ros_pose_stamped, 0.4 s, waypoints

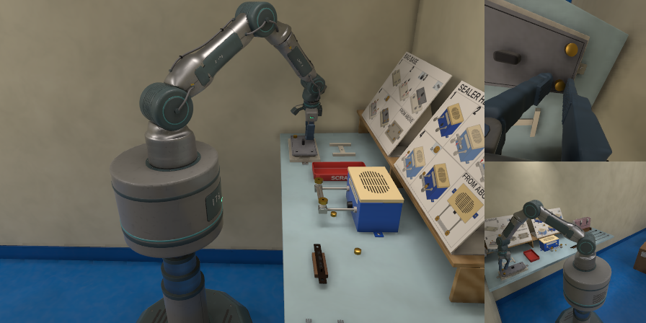R 409 559 47, -5 26 -96, -16 95 26, 23. Base. Camera 527 -956 644, -24 87 -43, 97 25 -5
pose: {position: {x: 0.4089, y: 0.5594, z: 0.0468}, orientation: {x: 0.082, y: -0.988, z: -0.133, w: 0.014}}
gripper: {position: 0.0229}
base: {forward: 0.0000, left: 0.0000, turn_left: 0.000}

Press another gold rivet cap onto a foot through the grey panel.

pose: {position: {x: 0.4094, y: 0.5557, z: 0.0585}, orientation: {x: 0.084, y: -0.988, z: -0.132, w: 0.015}}
gripper: {position: 0.0230}
base: {forward: 0.0000, left: -0.0002, turn_left: 0.000}
